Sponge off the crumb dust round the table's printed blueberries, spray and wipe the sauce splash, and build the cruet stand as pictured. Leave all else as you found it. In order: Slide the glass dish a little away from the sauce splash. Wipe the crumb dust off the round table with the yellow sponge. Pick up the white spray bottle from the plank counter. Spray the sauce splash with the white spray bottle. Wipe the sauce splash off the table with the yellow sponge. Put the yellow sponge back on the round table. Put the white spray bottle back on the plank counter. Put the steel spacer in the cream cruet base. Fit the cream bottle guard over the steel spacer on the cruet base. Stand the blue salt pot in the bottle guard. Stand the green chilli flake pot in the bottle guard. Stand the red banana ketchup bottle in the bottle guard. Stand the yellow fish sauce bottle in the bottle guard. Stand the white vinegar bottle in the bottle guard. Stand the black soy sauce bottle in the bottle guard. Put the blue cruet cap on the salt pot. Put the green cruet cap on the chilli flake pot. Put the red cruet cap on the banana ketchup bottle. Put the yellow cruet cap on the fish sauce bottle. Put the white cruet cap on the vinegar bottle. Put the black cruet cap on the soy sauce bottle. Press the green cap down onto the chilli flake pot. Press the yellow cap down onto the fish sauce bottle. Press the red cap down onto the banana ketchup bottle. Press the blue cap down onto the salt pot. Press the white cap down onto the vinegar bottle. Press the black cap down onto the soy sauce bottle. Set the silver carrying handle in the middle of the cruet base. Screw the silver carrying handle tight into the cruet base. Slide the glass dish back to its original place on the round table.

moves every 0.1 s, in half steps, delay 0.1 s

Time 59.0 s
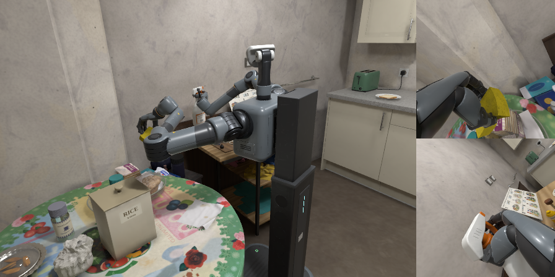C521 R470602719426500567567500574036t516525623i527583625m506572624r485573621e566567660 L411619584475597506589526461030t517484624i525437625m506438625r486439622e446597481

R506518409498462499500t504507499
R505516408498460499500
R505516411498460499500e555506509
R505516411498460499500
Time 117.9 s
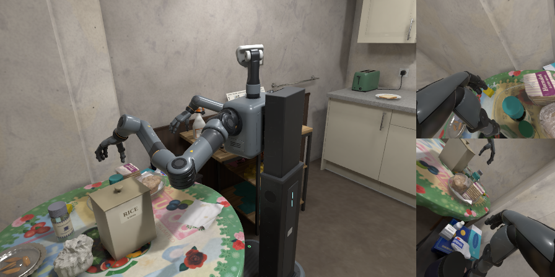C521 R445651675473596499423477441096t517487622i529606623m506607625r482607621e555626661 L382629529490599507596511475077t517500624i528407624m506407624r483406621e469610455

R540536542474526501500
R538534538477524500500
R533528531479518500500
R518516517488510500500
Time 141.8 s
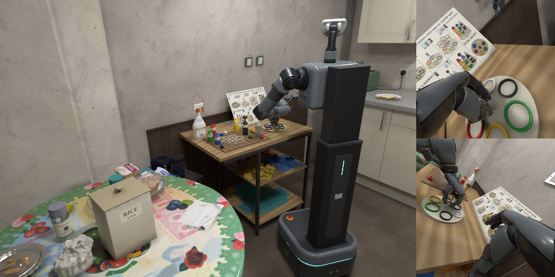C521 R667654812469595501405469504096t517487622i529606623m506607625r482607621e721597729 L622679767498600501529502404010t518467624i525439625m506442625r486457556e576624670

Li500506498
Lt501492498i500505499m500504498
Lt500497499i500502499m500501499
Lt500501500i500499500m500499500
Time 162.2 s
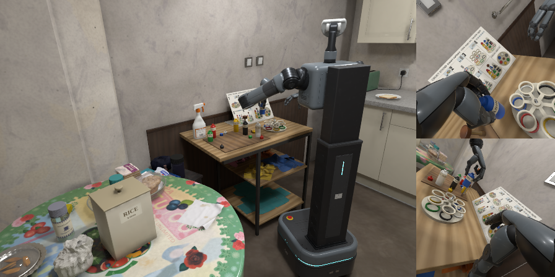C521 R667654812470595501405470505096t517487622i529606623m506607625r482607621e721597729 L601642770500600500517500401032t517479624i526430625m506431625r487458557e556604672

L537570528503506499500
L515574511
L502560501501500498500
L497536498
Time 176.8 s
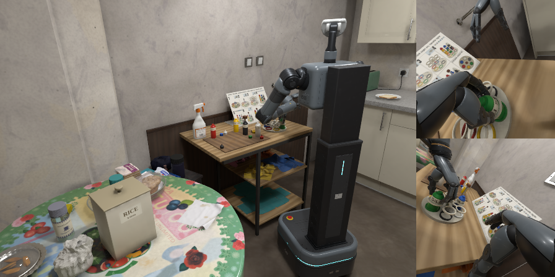C521 R667654812469595501405469504096t517487622i529606623m506607625r482607621e721597729 L635671760501600501505501400032t516480624i526431625m506431625r486457556e580628664

hold
Lt502487498i500507499m500506498
Lt501496499i500502499m500502499
Lt500501500i500499500m500499500
Li500499500m500499500
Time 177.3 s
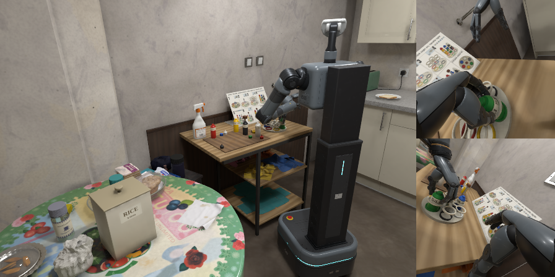C521 R667654812469595501405469504096t517487622i529606623m506607625r482607621e721597729 L635671760501600501505501400034t517481624i526430625m506431625r486457556e580628664

Lt500501500i500498500m500498500
Lt500502500i500498500m500497500
Lt500505500i501494500m500493500r500501502
Lt500510500i501489500m500488500r500501505
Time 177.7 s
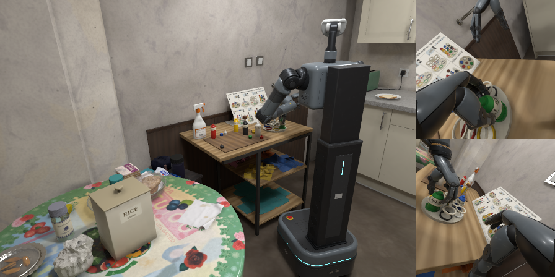C521 R667654812469595501405469504096t517487622i529606623m506607625r482607621e721597729 L635671760501600501505501400043t516485624i526425625m506425625r487458557e580628664

Li501489500m500489500r500502506
Lt500505500r500502506
Lt500501500r500501505
Lr500500504
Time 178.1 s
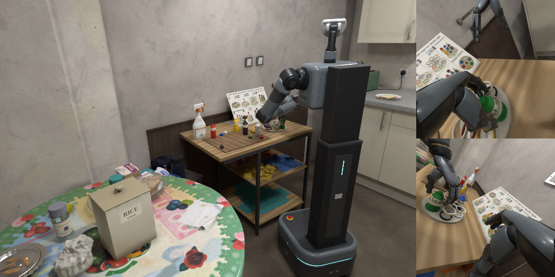C521 R667654812469595501405469504096t517487622i529606623m506607625r482607621e721597729 L635671760501600501505501400059t516491624i527416625m506416625r487460565e580628664

hold
L500498500
L500490500
L500462500
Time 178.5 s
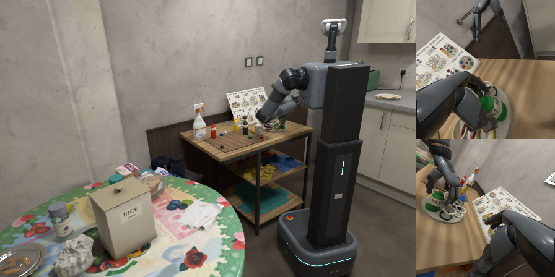C521 R667654812469595501405469504096t517487622i529606623m506607625r482607621e721597729 L635670760500600501505501400059t516491624i527416625m506416625r487460566e580628664

L496436500
L472426493500498500500e472484505
L444430486500496500500
L415458479499494502500
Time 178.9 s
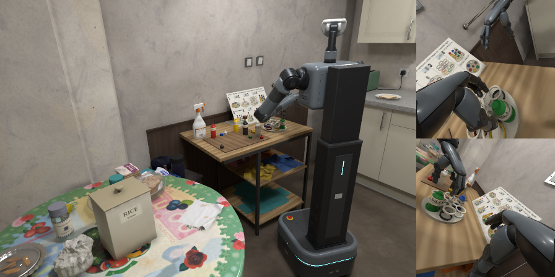C521 R667654812469595501405469505096t517487622i529606623m506607625r482607621e721597729 L629656759501600501506501400059t516491624i527416625m506416625r487460566e574626664

L398484473497494501500
L393498473498494499500
L390500474500494500500
L392500475500492500500e449472440
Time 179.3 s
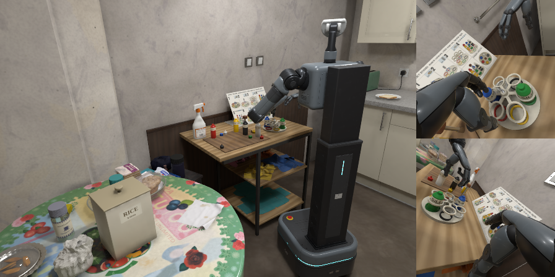C521 R667654812469595501405469504096t517487622i529606623m506607625r482607621e721597729 L607654754501600501511501401059t516491624i527416625m506416625r487460566e563622652

L392498475499492502500
L392498475499492502500
L393500473500494500500
L393498473500494500500
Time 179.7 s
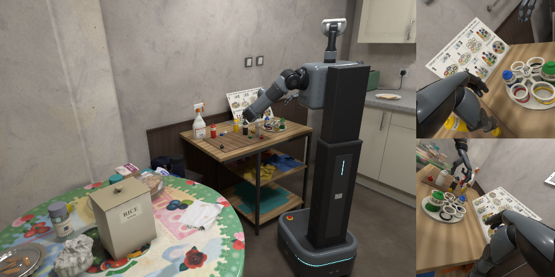C521 R667654812469595501405469504096t517487622i529606623m506607625r482607621e721597729 L583654748501600500517500401059t516491624i527416625m506416625r487460566e554616640

L390498474500492500500
L392498475500492500500
L392500475499492502500
L392498475501494503500
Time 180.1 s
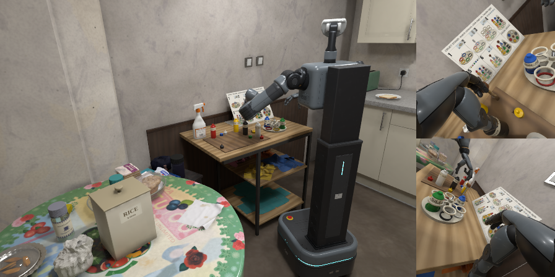C521 R667654812469595501405469504096t517487622i529606623m506607625r482607621e721597729 L557654742500600500523500403059t516491624i527416625m506416625r487460566e549608629

L392498475502494501500e481460466
L395498474500492500500
L392498475499492502500
L392500475499492502500
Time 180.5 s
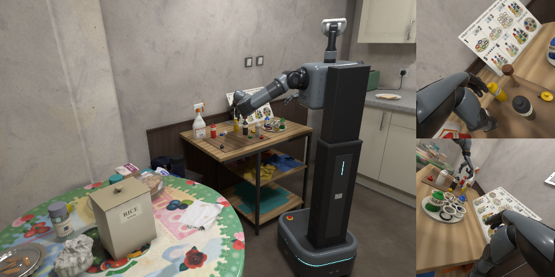C521 R667654812469595501405469504096t517487622i529606623m506607625r482607621e721597729 L537654737500600500527500404059t516491624i527416625m506416625r487460566e545600623

L392498475500492500500
L393498473500494500500
L393498473500494500500
L394498476499492502500
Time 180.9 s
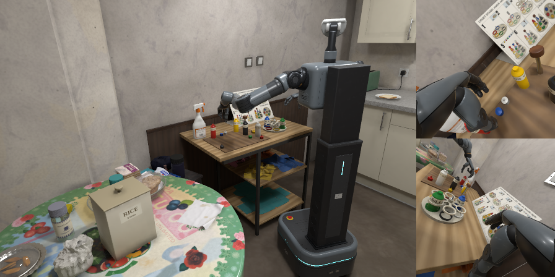C521 R667654812469595501405469504096t517487622i529606623m506607625r482607621e721597729 L513654731501600500532500405059t516491624i527416625m506416625r487460566e543595622

L402500478499492502500
L430512485
L462524490502498501500
L485520494
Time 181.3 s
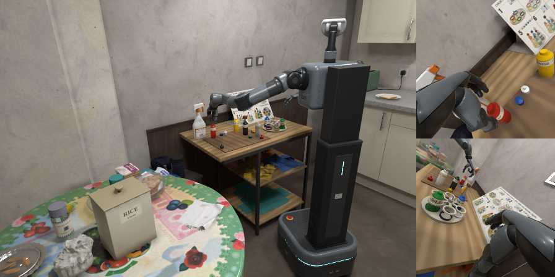C521 R667654812470595501405469504096t517487622i529606623m506607625r482607621e721597729 L497657728500600500535500406059t516491624i527416625m506416625r487460566e542594624

hold
hold
L502500501
L500504500t500498500i500502500m500503500
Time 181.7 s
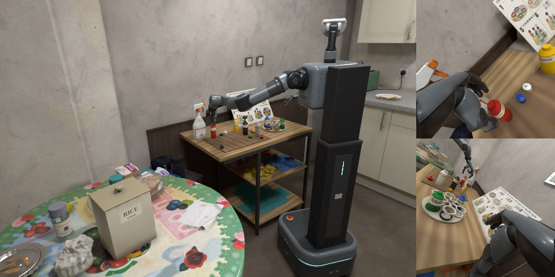C521 R667654812469595501405469504096t517487622i529606623m506607625r482607621e721597729 L497657728500600501535501406059t516491624i527416625m506416625r487460566e542595624

L500522500t500496500i500504500m500506500
L502540501t500495500i500504500
L501546503i500505500m500506500
L501540503t500496500i500505500m500506500
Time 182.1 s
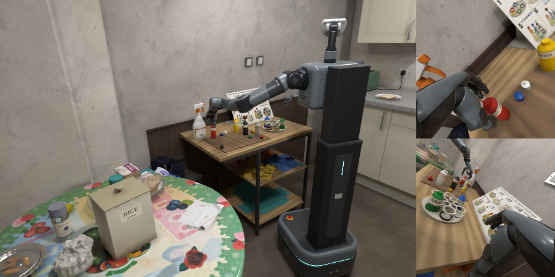C521 R667654812469595501405469504096t517487622i529606623m506607625r482607621e721597729 L497664728500600500535500406049t516487624i527420625m506422625r487460566e544598626

L502524501t500496500i500505500m500506500
Lt500496500i499505500m500506500
Lt500496500i499506500m500506500
Lt500496500i499506500m500507500
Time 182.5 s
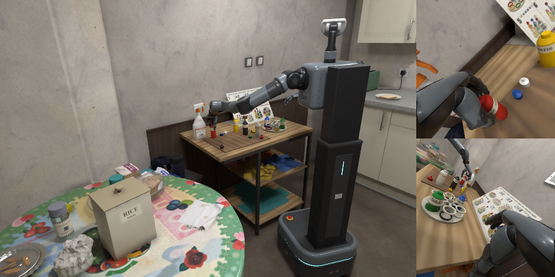C521 R667654812469595501405469504096t517487622i529606623m506607625r482607621e721597729 L497667728500600501535501406038t516482624i526427625m506429625r487460566e544600627

Lt500495500i499506500m500507499
Lt500500499i499506500m500501499
Lt500496499i500502499m500503498
Lt501489498i500504499m500506498r500500499
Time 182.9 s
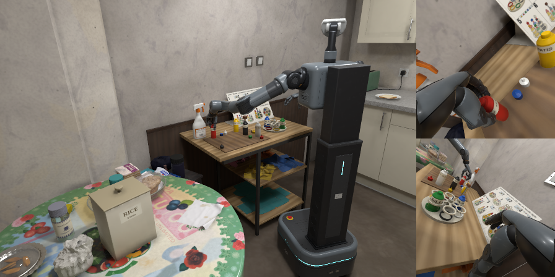C521 R667654812469595501405469504096t517487622i529606623m506607625r482607621e721597729 L497667728500600500535500406034t516483623i525431625m506432625r487460566e544600627

Lt502483497i500505498m500508497r500500497
L500500500t501486498m500507498
L500494500t501488498r500500497
L500466500r500500497
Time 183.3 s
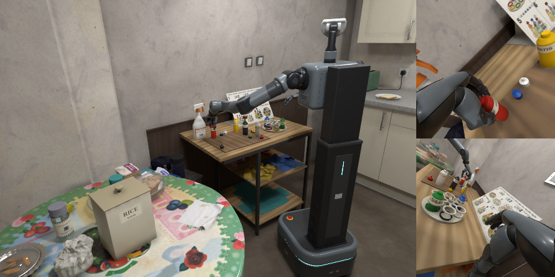C521 R667654812469595501405469504096t517487622i529606623m506607625r482607621e721597729 L497667728500600500535500406032t517481623i525431624m506433625r487459563e544600627

L500434500
L502408501t501487498r500500497
L506396501t501485498i500506499m500508498r500500497
L520398505t501484497i499507498e484446484
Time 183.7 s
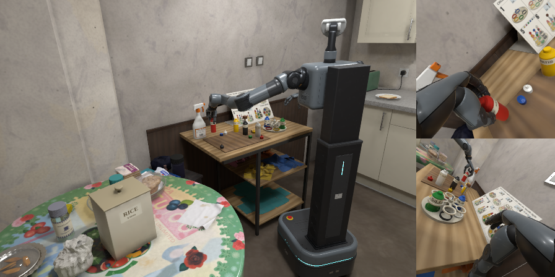C521 R667654812470595501405469504096t517487622i529606623m506607625r482607621e721597729 L497650728500600501535501406032t517481623i525431624m506433625r487459560e541592623

L541410510498502499500t501483497m500509497r500499498
L570440519498504499500i499508498r500499498
L593474526500506500500
L601494528500506500500
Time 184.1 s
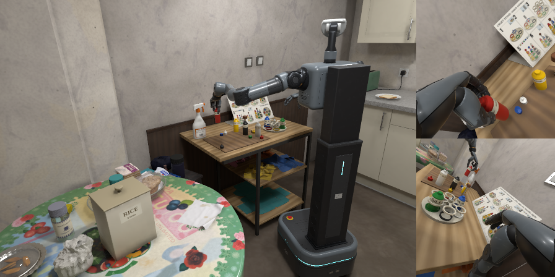C521 R667654812470595501405469504096t517487622i529606623m506607625r482607621e721598729 L511637732499600500533500406032t516481624i525432624m506433625r487458557e540586621

L605500530500506500500r500499499
L605502530501506498500
L605504530501506498500
L605502530500508500500
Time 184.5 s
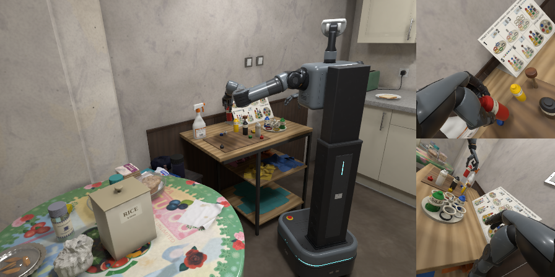C521 R667654812470595501405470504096t517487622i529606623m506607625r482607621e721598729 L533637738500600501529501404032t516481624i525432624m506433625r486458556e540590624

L603502529500508500500
L601502528501506498500
L604504528501506498500
L606504529501506498500
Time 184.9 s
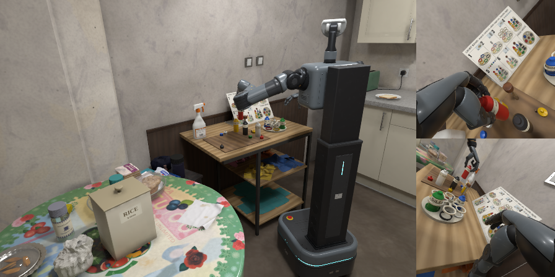C521 R667654812470595501405470504096t517487622i529606623m506607625r482607621e721598729 L559638746500600501524501403032t516481624i525432624m506433625r486458556e542596632

L605502530501506498500
L605502530500506500500
L603502529500508500500
L601502528
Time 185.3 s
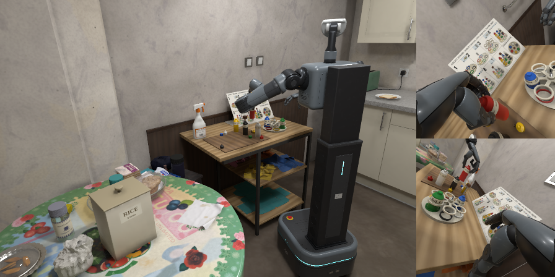C521 R667654812470595501405470504096t517487622i529606623m506607625r482607621e721598729 L581638752500600501519501402032t516481624i525432624m506433625r486458556e546604644

L603502529501506498500
L603502529501508498500
L600506527500506500500
L582528522500504500500e536520549
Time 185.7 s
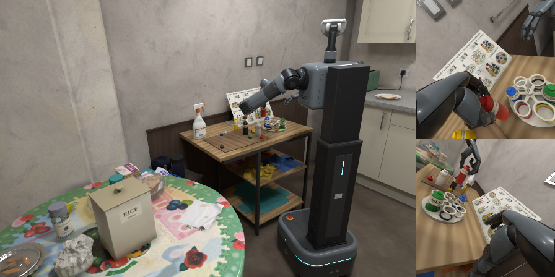C521 R667654812470595501405470504096t517487622i529606623m506607625r482607621e721598729 L603639758500600501515501401032t516481624i525432624m506433625r486458556e554611659

L559552518500504500500
L530558508
L509550501
L498534499501500498500
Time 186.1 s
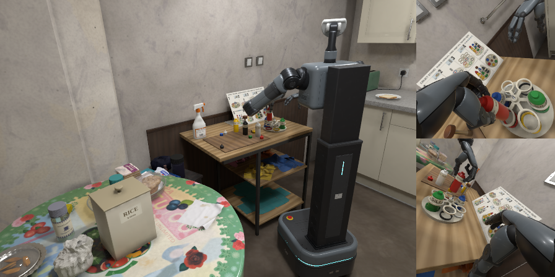C521 R667654812469595501405469505096t517487622i529606623m506607625r482607621e721597729 L609651760500600501513501401032t516481624i525432624m506433625r486458556e559615662

L498514499
hold
L500500500
hold
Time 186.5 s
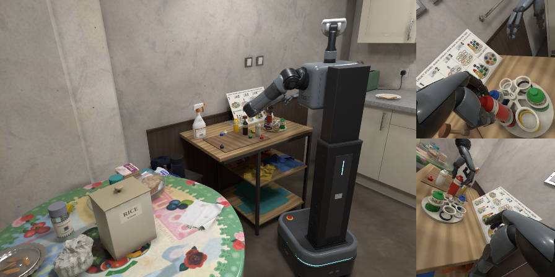C521 R667654812469595501405469504096t517487622i529606623m506607625r482607621e721597729 L609652760500600501513501401032t516481624i525432624m506433625r486458556e559615661

hold
L499508497498500503500
L501516498496500507500
L500518500
L500518500
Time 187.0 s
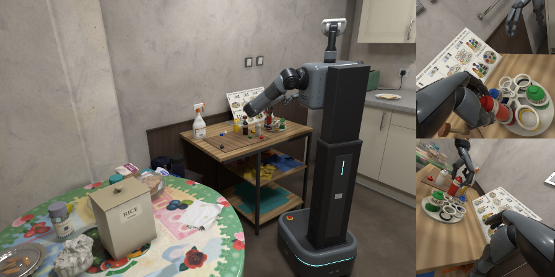C521 R667654812469595501405469504096t517487622i529606623m506607625r482607621e721597729 L608654760497600500513500401032t516481624i525432624m506433625r486458556e560616662

L500524500
L500528500
L501530498
L501530498
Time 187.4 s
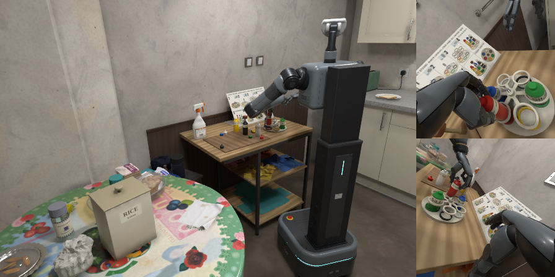C521 R667654812470595501405469504096t517487622i529606623m506607625r482607621e721597729 L608661760497600500513500401032t516481624i525432624m506433625r486458556e561617660

L500526500
L500520500
L498512499
hold
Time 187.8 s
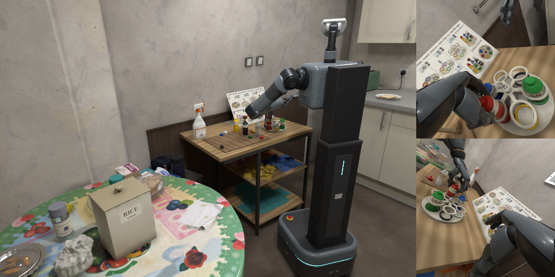C521 R667654812469595501405469504096t517487622i529606623m506607625r482607621e721597729 L608665760497600500513500401032t516481624i525432624m506433625r486458556e562619660

L500500500
hold
Lt501487498i500505499m500506498
Lt500496500i500502500m500502500
Lt500501500i500499500m500499500
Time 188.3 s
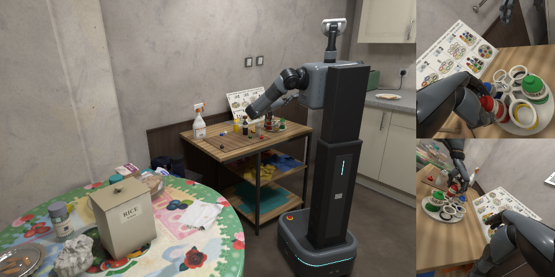C521 R667654812469595501405469504096t517487622i529606623m506607625r482607621e721597729 L608665760497600500513500401033t516481624i525431624m506433625r486458556e562619660

Lt500501500i500499500m500499500
Lt500501500i500498500m500498500
Lt500502500i500497500m500498500
Lt500505500i501494500m500493500r500501502
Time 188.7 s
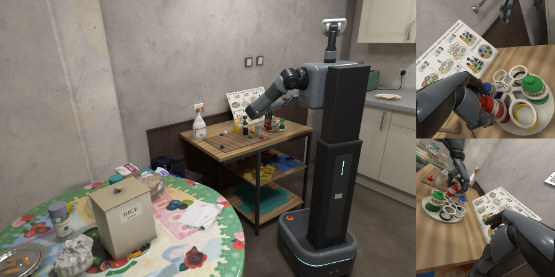C521 R667654812469595501405469504096t517487622i529606623m506607625r482607621e721597729 L608665760497600500513500401038t516484624i526428625m506430625r486458556e562619660

Lt501510499i501489500m500486499r500501505
Lt501508500i501489500m500487499r500501505
Lt501503500r500501506
Lr500501505
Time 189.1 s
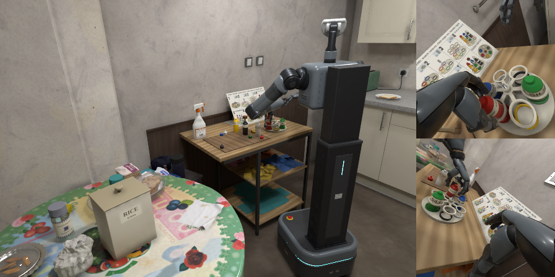C521 R667654812469595501405469504096t517487622i529606623m506607625r482607621e721597729 L608665760497600500513500401058t517492624i527417625m506417624r487459562e562619660

Lt500499500r500501504
L500498500i500499500r500500503
hold
L500492500r500500501
L497468498e487486506
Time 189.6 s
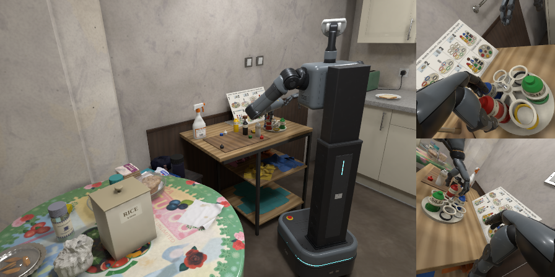C521 R667654812469595501405469504096t517487622i529606623m506607625r482607621e721597729 L608665760497600500513500401059t517491624i527416625m506416624r487460567e562618660

L488444497
L452448495500498500500
L418468494500494500500
L398484492500494500500
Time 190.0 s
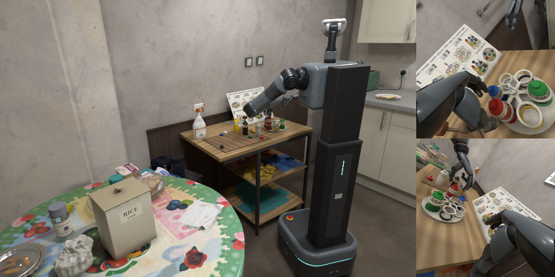C521 R667654812469595501405469505096t517487622i529606623m506607625r482607621e721597729 L602656759497600500514500401059t517491624i527416625m506416624r487460567e556613657

L394488492501496498500
L396490493501496498500
L397490491500494500500e466460467
L398488492500494500500
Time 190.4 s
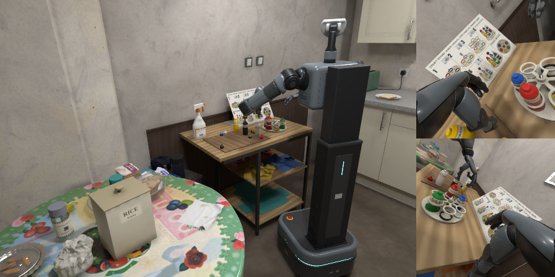C521 R666654812469595501405469504096t517487622i529606623m506607625r482607621e721597729 L579654758498600500518501402059t517491624i527416625m506416624r487460567e548606649

L397488494501494498500
L396490493499494497500
L397490491
L405498493500496500500
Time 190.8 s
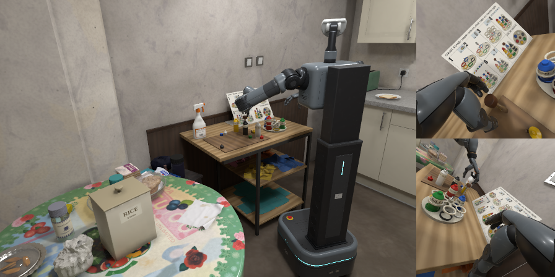C521 R667654812469595501405469504096t517487622i529606623m506607625r482607621e721597729 L557651756500600500522500402059t517491624i527416625m506416624r487460567e543599643

L418510494500494500500
L449528496
L480538498
L500528500
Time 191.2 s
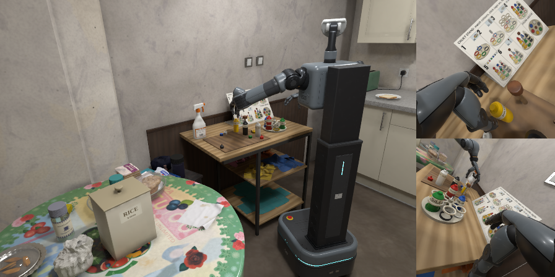C521 R667654812469595501405469504096t517487622i529606623m506607625r482607621e721597729 L542655755500600500524499403059t517491624i527416625m506416624r487460567e543598642

L502510501502500501500
hold
L501498498
L501502498t500497500i500503500m500503500
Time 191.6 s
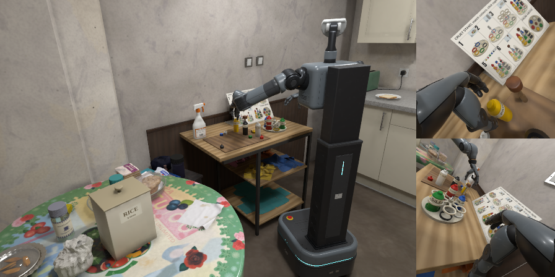C521 R667654812469595501405469504096t517487622i529606623m506607625r482607621e721597729 L543658755500600500524500403059t517491624i527416625m506416624r487460567e543599642

L500518500t500495500i500505500m500505500
L502536501t500495500m500505500
L502542501t500495500i500505500m500505500
L502538501t500496500i500505500m500505500
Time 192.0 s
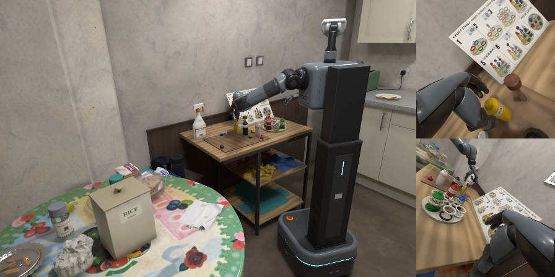C521 R667654812469595501405469504096t517487622i529606623m506607625r482607621e721597729 L543664756500600500524500403048t517486624i526421625m506421624r487460567e545602642

L500524500t500496500i500505500m500505500
Lt500496500i500505500m500505500
Lt500496500i500505500m500505500
Lt500496500i500505500m500505500
